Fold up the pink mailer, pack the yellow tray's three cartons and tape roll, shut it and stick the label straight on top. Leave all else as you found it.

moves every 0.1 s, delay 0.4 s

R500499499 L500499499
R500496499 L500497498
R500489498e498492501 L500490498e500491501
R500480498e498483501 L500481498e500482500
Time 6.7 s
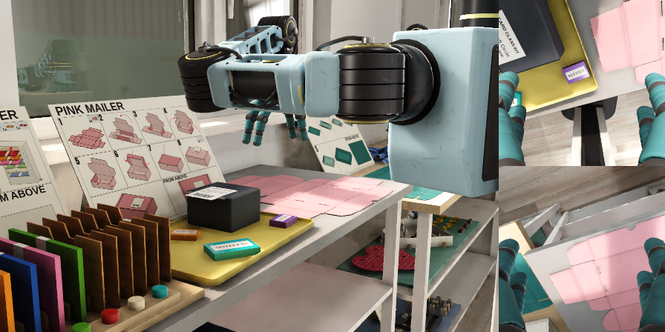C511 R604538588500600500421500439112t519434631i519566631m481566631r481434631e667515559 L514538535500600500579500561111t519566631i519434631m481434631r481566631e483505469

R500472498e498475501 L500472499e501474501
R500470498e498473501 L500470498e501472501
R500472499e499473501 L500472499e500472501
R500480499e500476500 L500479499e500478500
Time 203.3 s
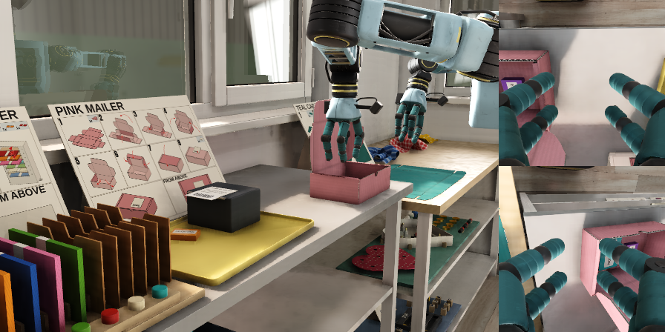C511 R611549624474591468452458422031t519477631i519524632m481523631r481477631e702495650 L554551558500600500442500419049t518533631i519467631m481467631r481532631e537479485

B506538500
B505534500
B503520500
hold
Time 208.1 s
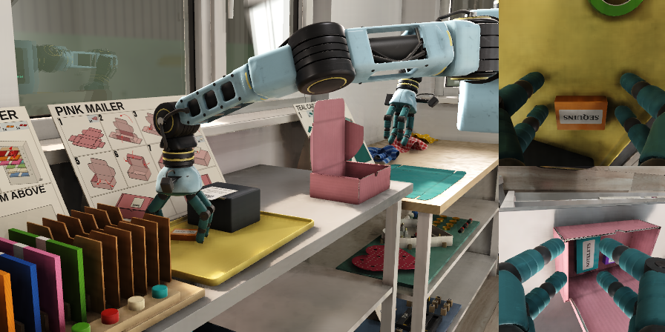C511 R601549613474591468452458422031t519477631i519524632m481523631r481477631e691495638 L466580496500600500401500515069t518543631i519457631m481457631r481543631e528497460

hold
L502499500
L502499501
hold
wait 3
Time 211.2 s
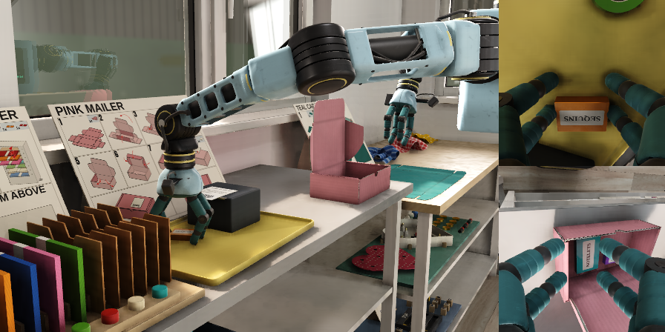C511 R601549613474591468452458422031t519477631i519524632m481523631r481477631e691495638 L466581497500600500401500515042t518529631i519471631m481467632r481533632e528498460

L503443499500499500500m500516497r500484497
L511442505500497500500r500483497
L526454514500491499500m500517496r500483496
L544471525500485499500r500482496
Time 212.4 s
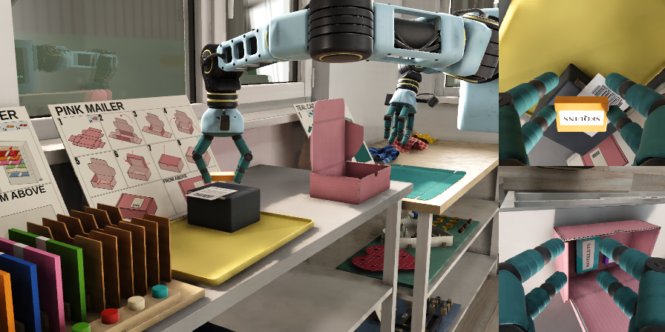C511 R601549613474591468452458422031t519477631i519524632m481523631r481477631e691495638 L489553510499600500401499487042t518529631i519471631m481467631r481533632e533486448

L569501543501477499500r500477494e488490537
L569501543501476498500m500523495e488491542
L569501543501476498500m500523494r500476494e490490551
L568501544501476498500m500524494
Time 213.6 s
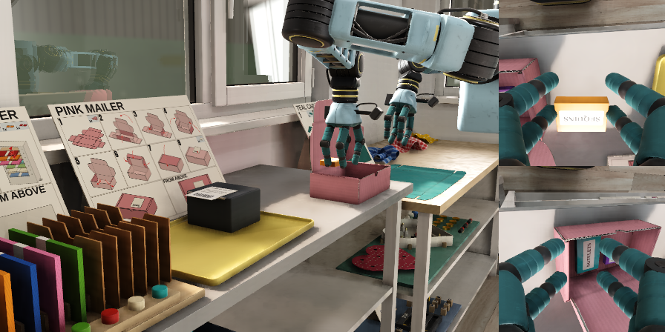C511 R601549613474591468452459422031t519477631i519524632m481523631r481477631e691495638 L556554556499600499440499420042t518529631i519471631m481467631r481532631e527479488

L499518544
L491523535m500529492
L491527524r500471491
L494530513m500530491
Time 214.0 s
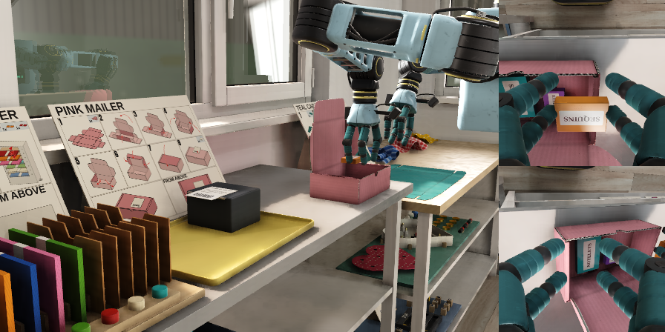C511 R601549613474591468452458422031t519477631i519524632m481523631r481477631e691495638 L570556576499600499442498419042t518529631i519471631m481468631r481532631e534481512

L497529506r500470491
L497526503m500531491
L496522503r500469490
L495519503m500531490e504509505
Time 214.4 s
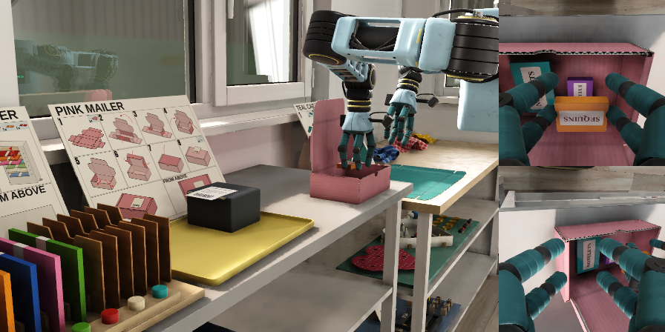C511 R601549613474591468452458422031t519477631i519524632m481523631r481477631e691495638 L569564589500600499442499419042t518529631i519471631m481468631r481532631e540487522

L495514502m500532490
L497508501r500468490
Lr500468489
Lm500533489r500467489
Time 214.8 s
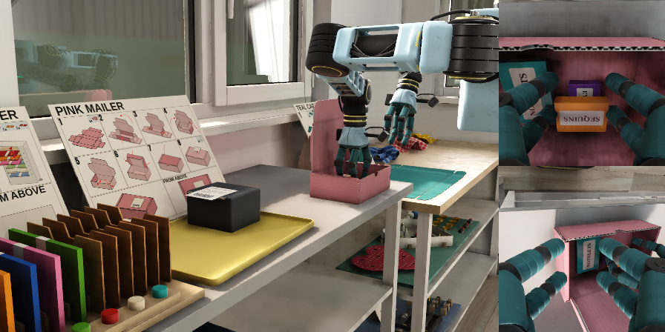C511 R601549613473591468452458422031t519477631i519524632m481523631r481477631e691495638 L568573591500600500442500419042t518529631i519471631m481468631r481532631e541493524

hold
Lm500534489
Lr500466488
Lm500535488
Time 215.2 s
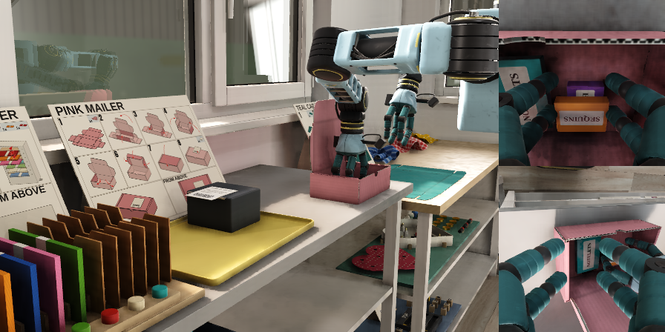C511 R601549613473591468452458423031t519477631i519524632m481523631r481477631e691495638 L566577592500600500442500419042t518529631i519471631m481468631r481532631e542494525

L500500498r500465488
hold
Lm500536487
Lr500464487
hold
Lm500537487r500463487
Lt500507500i500493500m500531489r500469489
Lt500510500i500490500m500527491r500473491
Lt500509500i500491500m500526492r500474492
Lm500525493r500475493
Lm500524493r500477493
Lm500522494r500478494
Lm500521494r500479494
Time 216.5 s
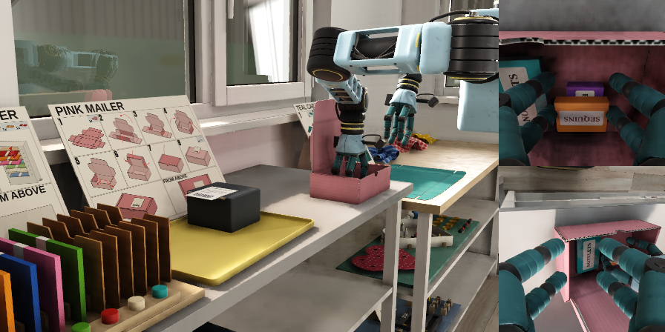C511 R601549613473591467452458423031t519477631i519524632m481523631r481477631e691495638 L566577592500600500442500419052t518535631i519466631m481468631r481532631e542495524

Lm500520494r500480495
Lm500518495r500481495
Lm500517496r500483496
Lm500516496r500484496
Lm500515496r500485496
Lm500514497r500486497
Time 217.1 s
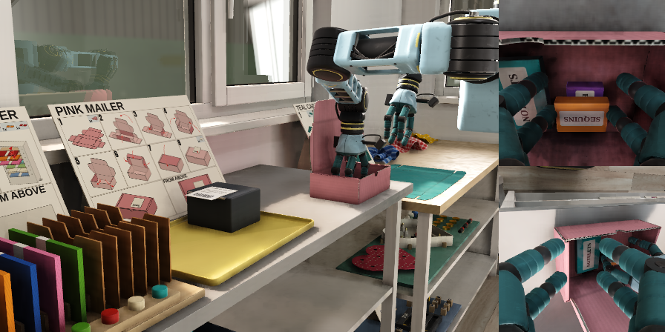C511 R601549613473591467452458423031t519477631i519524632m481523631r481477631e691495638 L566577592500600500442500419062t518539631i519461631m481468631r481533631e542495524

Lm500512497r500488497
Lm500511498r500489498
Lm500510498r500490498
Lm500509499r500491499
Lm500508499r500492499
Lm500506500r500494499
Lm500505500r500495500
Lm500504500r500496500
Lm500504500r500497500
Lm500502500r500498500
Lr500499500
Lm500501500r500500501
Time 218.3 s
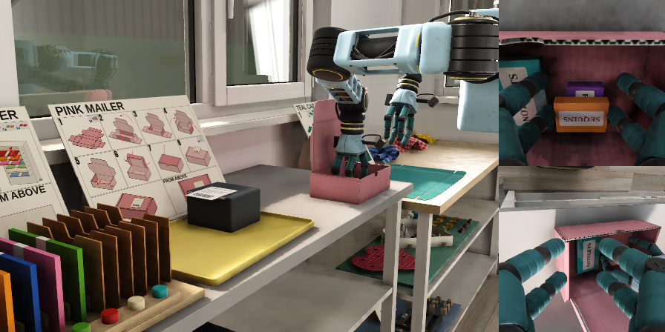C511 R601549613473591467452458423031t519477631i519524632m481523631r481477631e691495638 L566577592500600500442500419062t518539631i519461631m481466631r481534631e542495524

Lm500499500r500501500
Lr500501500
Lm500498500r500502500
Lm500496500r500503500
L500497498m500496500r500504500
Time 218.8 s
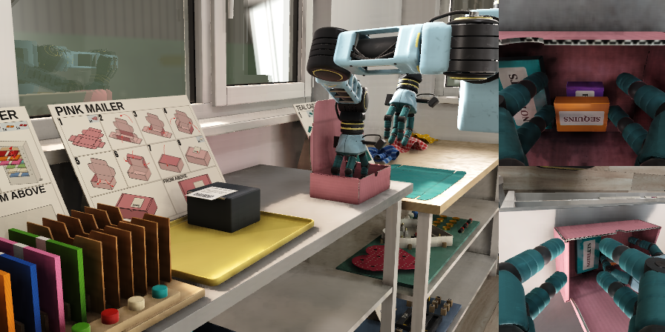C511 R601549613473591467452458423031t519477631i519524632m481523631r481477631e691495638 L566577592500600500442500419062t518539631i519461631m481466631r481535631e542495524

L500496498
L500496499m500498500
hold
hold
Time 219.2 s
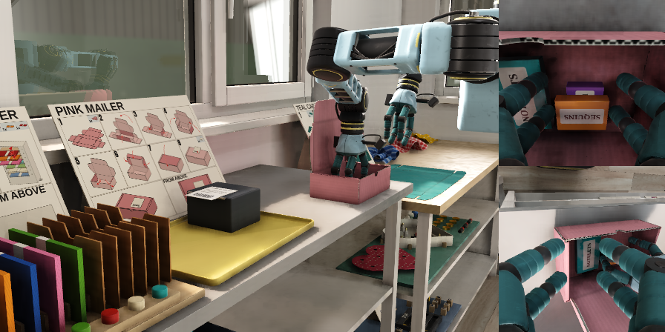C511 R601549613473591467452458423031t519477631i519524632m481523631r481477631e691495638 L566577592500600500442500419062t518539631i519461631m481464631r481537631e542495524

hold
L502484498
L503468496
L504452488
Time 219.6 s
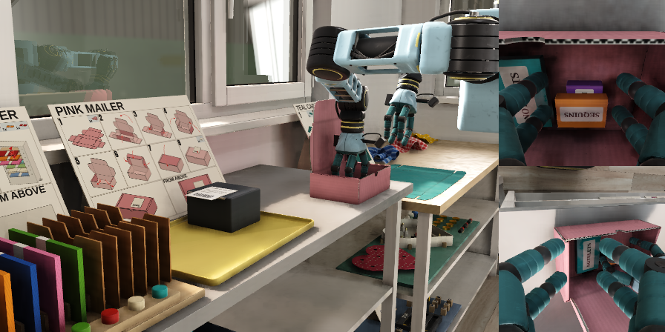C511 R601549613473591467452458423031t519477631i519524632m481523631r481477631e691495638 L566576592500600500442500419062t518539631i519461631m481461631r481539631e542494524

L503448477e488469481
L498454459e480469465
L489464443e475473451
L477476433499499499500e472482437
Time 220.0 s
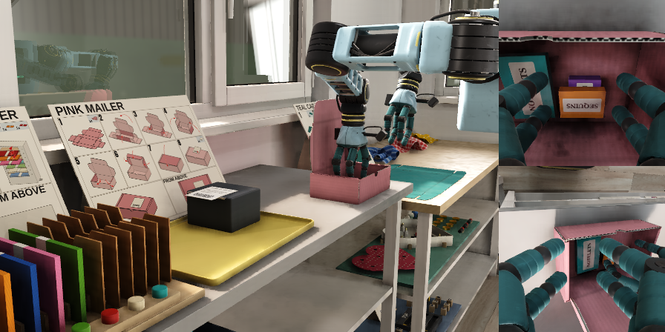C511 R601549613473591467452458423031t519477631i519524632m481523631r481477631e691495638 L567570591500600500442500418062t518539631i519461631m481461631r481539631e541492523

L466484431499498499500e475488430
L458490434498492499500e481493429
L452493437498485500500e487497427
L448495441498475500500e494500431
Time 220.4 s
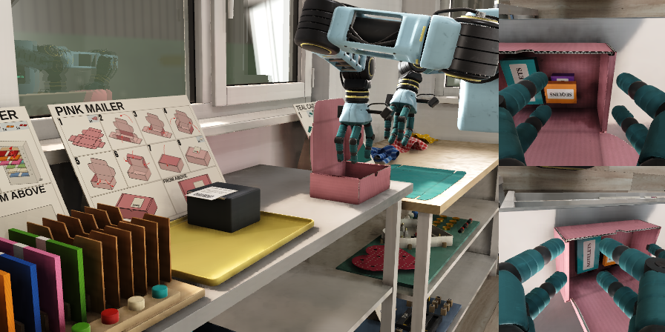C511 R601549613473591467453458423031t519477631i519524632m481523631r481477631e691495638 L565555578499600501442501419062t518539631i519461631m481461631r481539631e535482513

L443496444499468500500e500502433
L441497445499463499500
L440497446499461500500
L440497446499460500500
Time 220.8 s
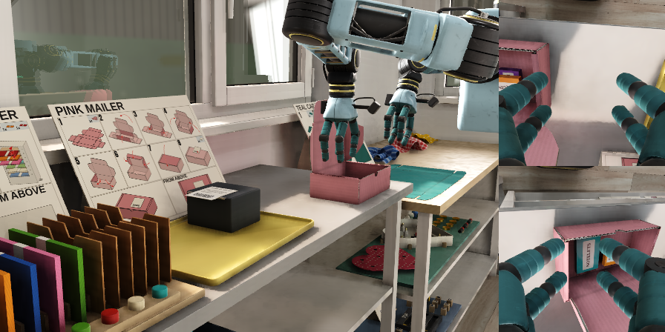C511 R601549613473591467452458423031t519477631i519524632m481523631r481477631e691495638 L550551556500600501451501413062t518539631i519461631m481461631r481539631e527478488

L440497446499460500500
L440497446499460500500e515508459
L440497446499461500500
L440497446498461501500
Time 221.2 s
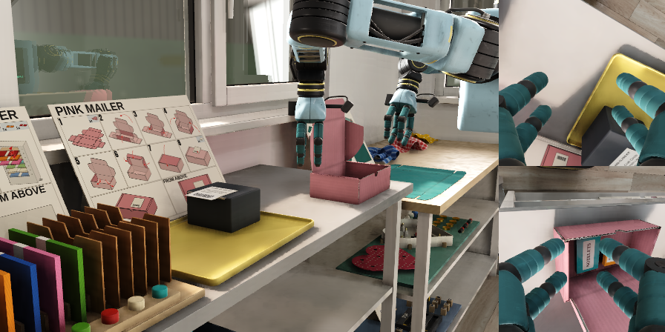C511 R601549613473591467452458423031t519477631i519524632m481523631r481477631e691495638 L531550538500600501492501400062t518539631i519461631m481461631r481539631e528480464

L440497447498461501500
L440498446498462501500
L440500447499465501500
L441504447499473501500e502501497
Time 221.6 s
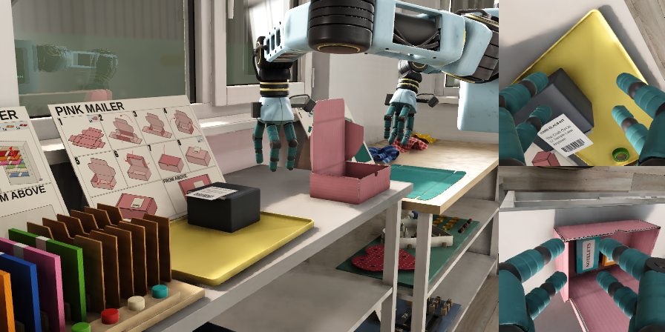C511 R601549613473591467452458423031t519477631i519524632m481523631r481477631e691495638 L510549520501600501537501407062t518539631i519461631m481461631r481539631e533483449

L441509447499482501500
L441514447
L442517448
L442519448
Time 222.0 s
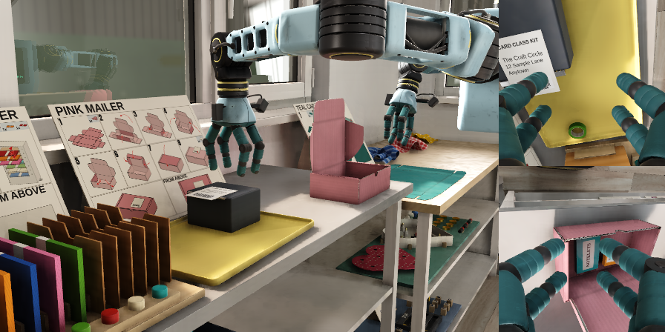C511 R601549613473591468452458423031t519477631i519524632m481523631r481477631e691495638 L489548502501600500573500431062t518539631i519461631m481461631r481539631e536486442

L445518451
L461512465
L481506481
L495501493
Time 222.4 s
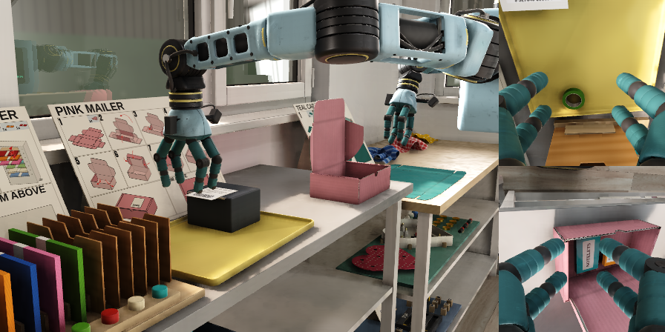C511 R601549613473591468452458422031t519477631i519524632m481523631r481477631e691495638 L469553485501600500580499440062t518539631i519461631m481461631r481539631e534487445

hold
hold
L500516500t500495500i500505500m500505500r500495500
L501532500t500496500m500506500
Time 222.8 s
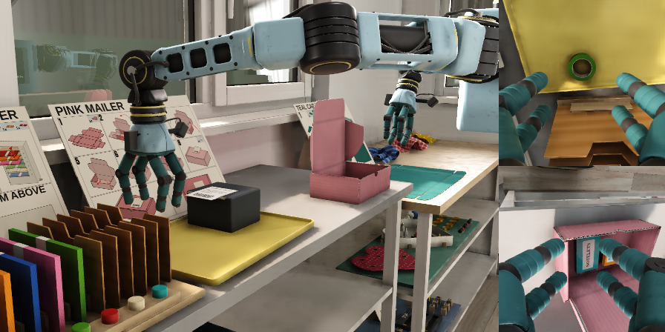C511 R600549613474591468452459422031t519477631i519524632m481523631r481477631e691495638 L457557474501600500580499440062t518539631i519461631m481461631r481539631e530490454

L501543500t500496500i500504500m500504500e495515511
L502543499t500495499i500507499m500507499r500493499
L501538499t500499500i500501500m500501500r500499500
L502532499m500499500
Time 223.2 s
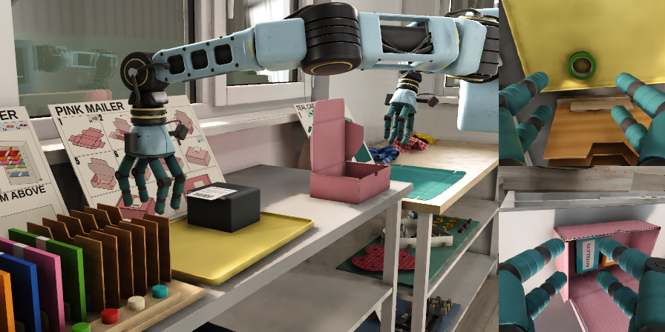C511 R601549613474591468452458422031t519477631i519524632m481523631r481477631e691495638 L457559474500600500580500440058t518537631i519463631m481463631r481538631e530490454

L501526500i500498500
L502520500
L501512500
hold
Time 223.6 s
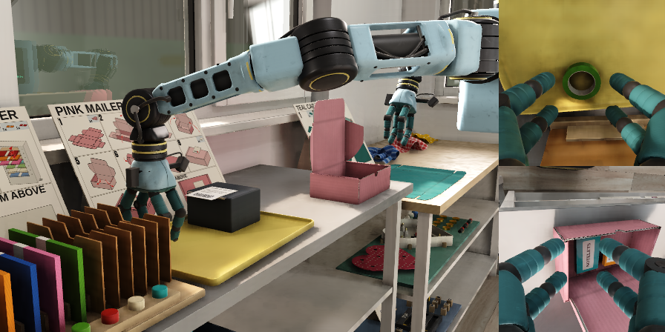C511 R600549613474591468452459422031t519477631i519524632m481523631r481477631e691495638 L457574474500600499580499440050t518533631i519467631m481467631r481533631e528496458

hold
hold
hold
hold
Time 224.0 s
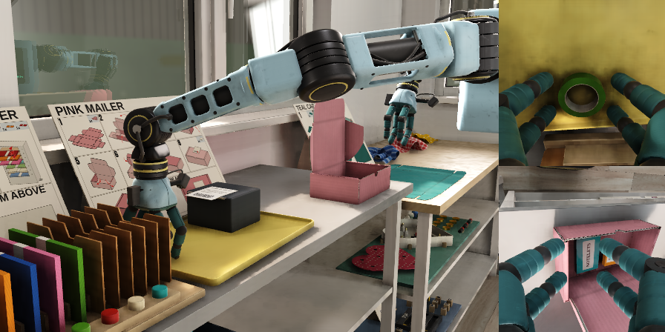C511 R600549613474591468452459422031t519477631i519524632m481523631r481477631e691495638 L457581474500600500580500440052t518534631i519466631m481466631r481534631e528500461

hold
L501498501
hold
hold
L502499500
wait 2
Lt500488500i500512500m500512500r500488500
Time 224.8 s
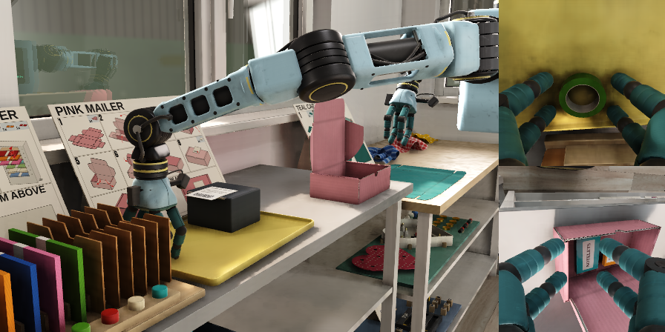C511 R600549613474591468452458422031t519477631i519524632m481523631r481477631e691495638 L457581474500600500580500440052t518534631i519466631m481465631r481534631e528500461

hold
Lt500488500i500512500m500512500r500488500
Lt500498499i500504499m500503499r500496499
Lt500495499i500508498m500508498r500491498
Lt500492497i500514496m500514496r500486495
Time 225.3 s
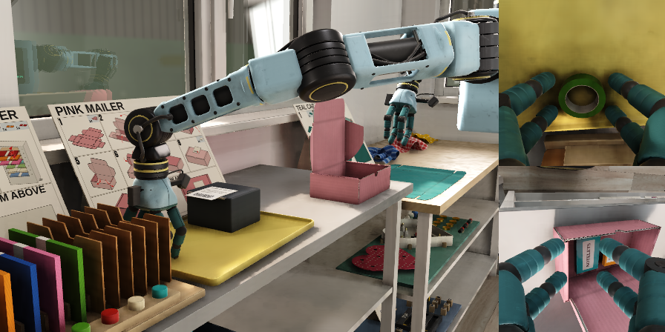C511 R600549613474591468452458422031t519477631i519524632m481523631r481477631e691495638 L457581474500600500580500440041t518528631i519471631m481470631r481529631e528500460

Lt500490497i500516495m500516495r500483494
Lr500485495
hold
Lm500513496
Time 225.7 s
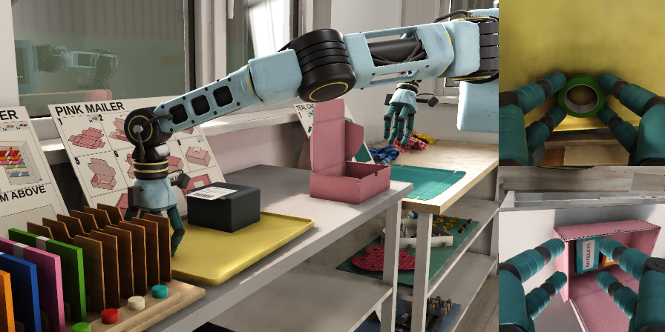C511 R600549613474591468452458422031t519477631i519524632m481523631r481477631e691495638 L457581474500600500580500440027t518521630i519478631m481478630r481523631e528500460

L501500500
hold
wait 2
L501483500
L502466500
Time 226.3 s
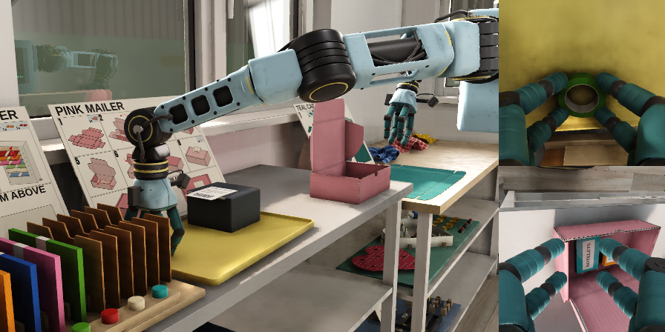C511 R600549613474591468452458422031t519477631i519524632m481523631r481477631e691495638 L457581474500600500580500440024t519520630i519479630m481479630r481520630e528500460

L506448502
L513439506e510469475
L522439514500503500500
L531446522500508499500
L543464534500516499500
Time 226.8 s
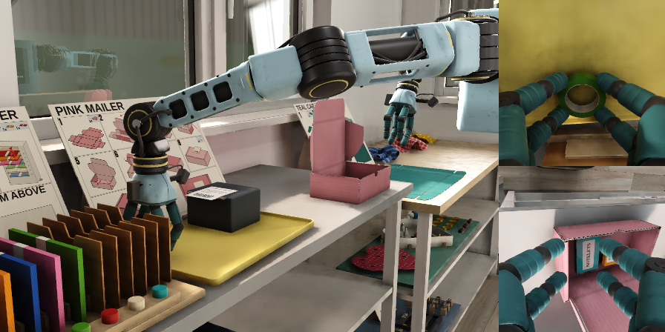C511 R600549613474591468452458422031t519477631i519524632m481523631r481477631e691495638 L457576474500600500580500440024t519520630i519480630m481480630r481520630e528498459

L552481544500523499500
L559494550500528499500
L562499553500530499500e505498492
L563500554500530498500e501496499
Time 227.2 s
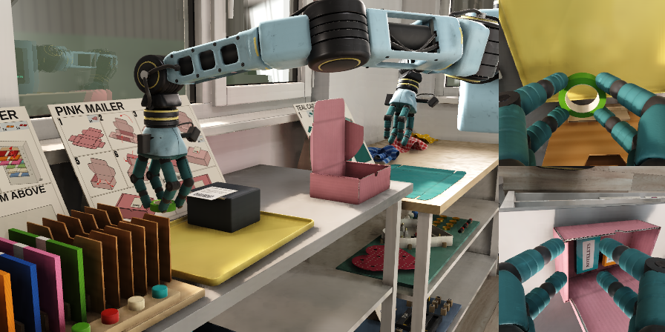C511 R601549613474591468452458422031t519477631i519524632m481523631r481477631e691495638 L463557478499600500578501437024t519520630i519480630m481480630r481520630e533488448

L564500554501530498500e497493506
L564500555501530498500
L563501554501531498500i501513495m501512496r501488496
L563501554500531499500
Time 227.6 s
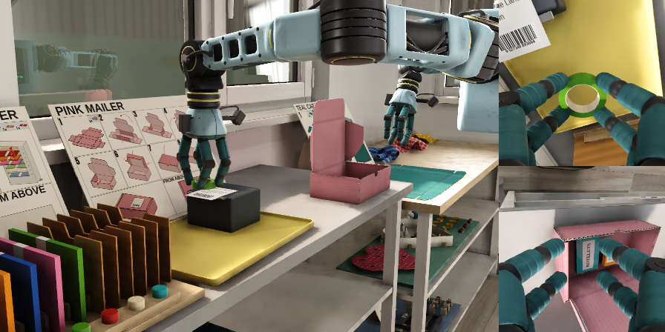C511 R600549613474591468452458422031t519477631i519524632m481523631r481477631e691495638 L481552494498600499556500417024t519520630i519480630m481480630r481520630e536487442

L563501554500531499500
L564501554500530499500e484489538
L563501554501530498500e484490547
L563501554501531498500e486488553
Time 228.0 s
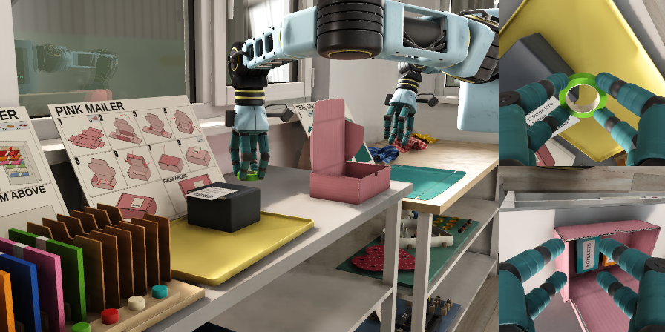C511 R601549613474591468452458422031t519477631i519524632m481523631r481477631e691495638 L502552513499600500524500403023t519520630i519480630m481480630r481519630e535485445

L563501554501531498500
L563501555501530499500
L563501555501528499500
L560502557501523499500e502497572
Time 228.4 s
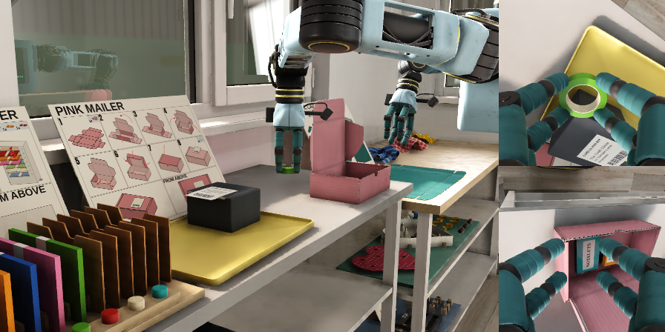C511 R601549613474591468452459422031t519477631i519524632m481523631r481477631e691495638 L523553531498600499489499401023t519520630i519481630m481480630r481519630e530482457

L556503560502516498500
L552505563503509498500
L549505565
L548506566503502498500e527511569
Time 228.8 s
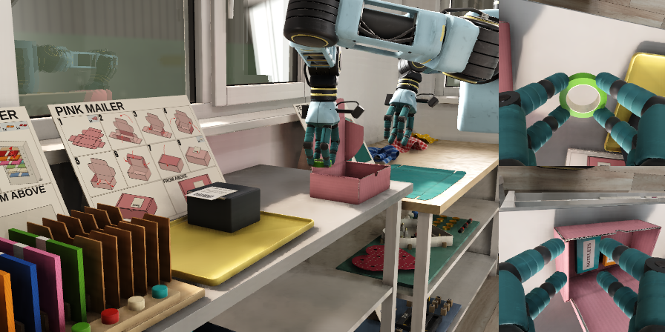C511 R601549613474591468452459422031t519477631i519524632m481523631r481477631e691495638 L543553550499600499455499411023t519520630i519481630m481481630r481519630e526479478

L547506566504501497500i501513496m501512496r501488496e532511564
L541508563i501513496m501512496r501488496
L533512558i501513496m501512496r501487496
L522518550i501514496m501512496r501487496
